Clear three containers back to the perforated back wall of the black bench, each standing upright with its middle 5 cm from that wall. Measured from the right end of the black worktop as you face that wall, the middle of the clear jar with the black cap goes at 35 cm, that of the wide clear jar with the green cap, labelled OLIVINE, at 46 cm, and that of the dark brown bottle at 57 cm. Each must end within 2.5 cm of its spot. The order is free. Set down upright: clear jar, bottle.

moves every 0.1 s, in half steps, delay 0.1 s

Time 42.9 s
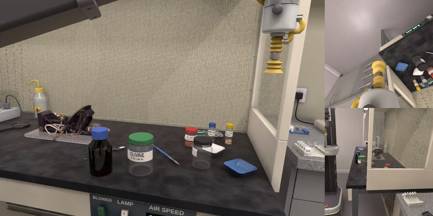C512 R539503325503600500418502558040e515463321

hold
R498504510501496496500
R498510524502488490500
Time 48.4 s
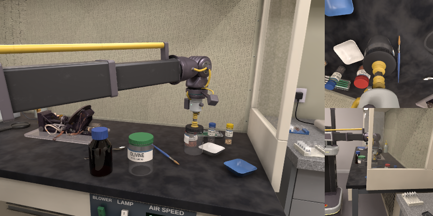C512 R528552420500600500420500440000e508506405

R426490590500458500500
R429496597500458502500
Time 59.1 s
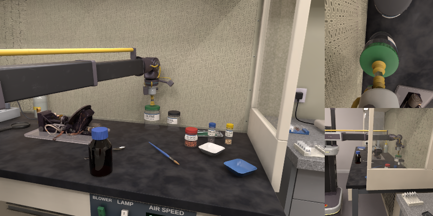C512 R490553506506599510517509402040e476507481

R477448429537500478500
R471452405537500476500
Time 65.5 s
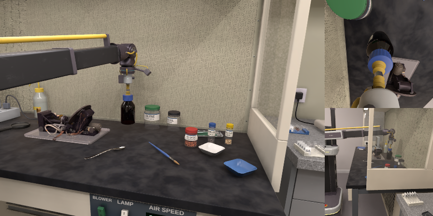C512 R463540496500600500517500401000e452495474

R504534574
R502534545
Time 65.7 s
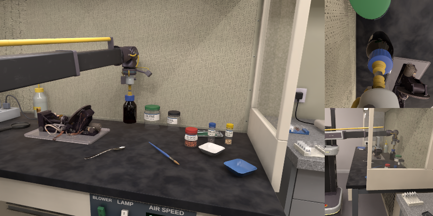C512 R463543506500600500517500401000e453497484

R500528524
R500522508
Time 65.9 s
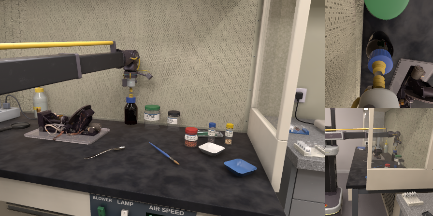C512 R463547512500600500517500401000e453500489

R502516502500500500530
R500508500
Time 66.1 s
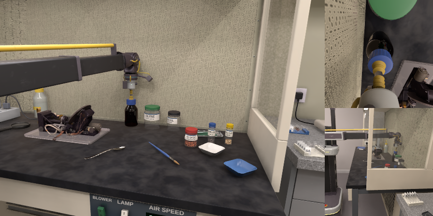C512 R464549513500600500517500401000e453503490

hold
hold
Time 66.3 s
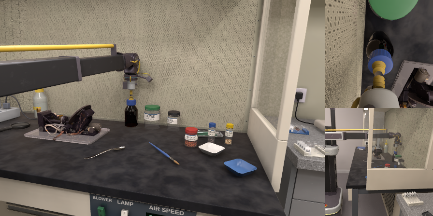C512 R464549513500600500517500401040e453503491

hold
hold
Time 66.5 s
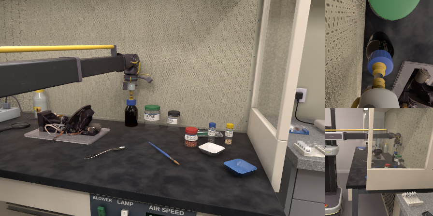C512 R464550513500600500517500401040e453504490

hold
R500494498505500497500
R500488498511500494500
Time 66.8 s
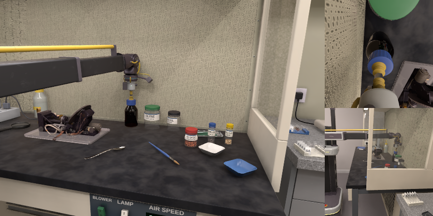C512 R463550513500600500517500401040e453504490

R499478496524500490500
R498468491533500486500
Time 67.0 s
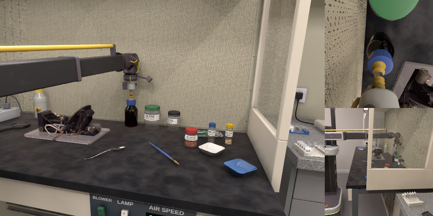C512 R464549513502600503517503402040e452503489

R493456480540500483500
R489446470540500481500
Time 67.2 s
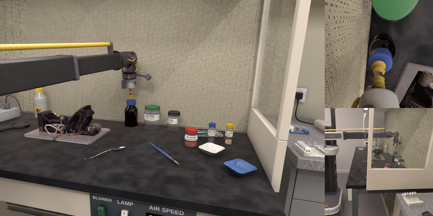C512 R463546513506599514517512402040e450501483

R483440450540500481500
R476436432538500481500
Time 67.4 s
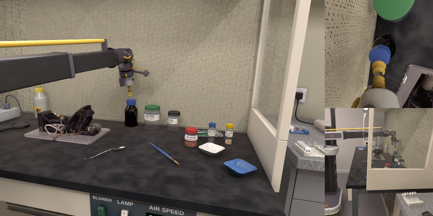C512 R462542510512596527518524405040e446498474

R472444420538500483500
R474454422536500484500
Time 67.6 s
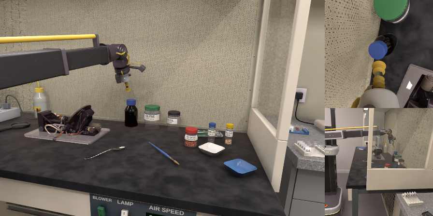C512 R460535504518590539520535409040e441495462

R478468435531500485500
R483480452527500487500
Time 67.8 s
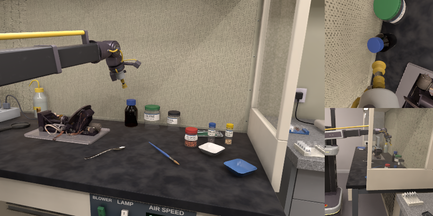C512 R458531496523584550523545414040e436494449

R491490474
R498496489507500497500
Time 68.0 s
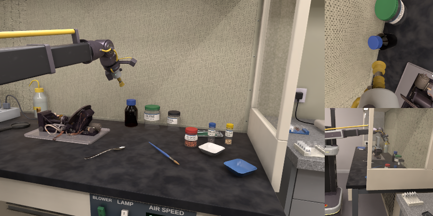C512 R456528491527577557525552418040e433495441

hold
hold
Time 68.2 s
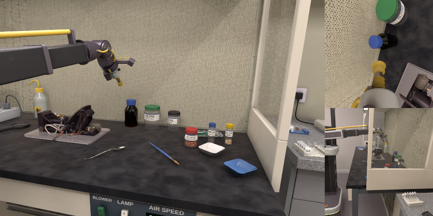C512 R455528489528575560526554420040e432495438

hold
hold
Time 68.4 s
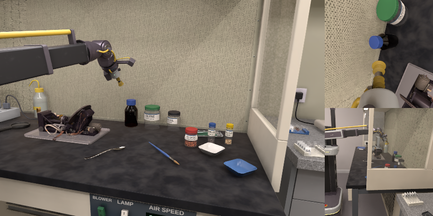C512 R456528489528575560526554420040e432495438

hold
hold
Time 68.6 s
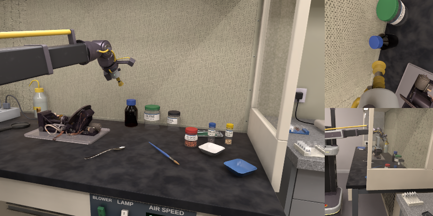C512 R456528489528575560526554420040e432495438

hold
hold
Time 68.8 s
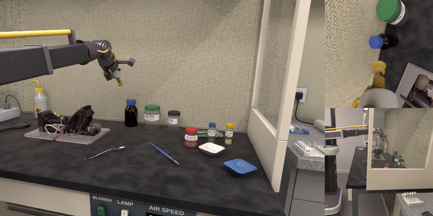C512 R456528489528575560526554420040e432495438

hold
hold
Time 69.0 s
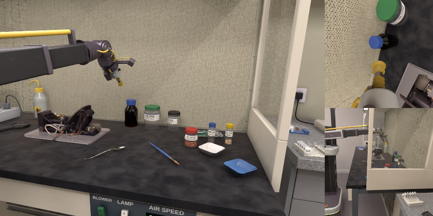C512 R456528489528575560526554420040e432495438

done
